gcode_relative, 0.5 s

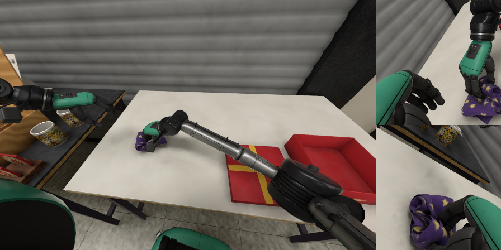R 427 268 843, 6 14 -99, 27 95 15, 21, tips 15 35 125, 21 74 125, 4 69 126, -13 51 123, -27 49 110. L 386 406 991, 19 -17 -97, -76 60 -25, 34, tips 15 -22 125, 21 -71 125, 4 -71 125, -12 -71 122, -28 -73 109. Base. Head 15 37. Camera 144 22 1283, 68 21 -70, 26 -97 -4

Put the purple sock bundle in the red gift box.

T1 G91 G1 X0.4 Y-0.3 Z1.8 A0.0 B0.0 C0.0 S0.0
T1 M100 (thumb) 3.9 28.2 -14.9
T1 M100 (index) -0.6 -16.9 -4.6
T1 M100 (middle) 0.0 -11.1 -3.8
T1 M100 (ring) 0.3 17.3 0.3
T1 M100 (little) -0.1 17.0 0.0
T2 G91 G1 X0.3 Y-0.1 Z0.2 A0.0 B0.0 C0.0 S34.0
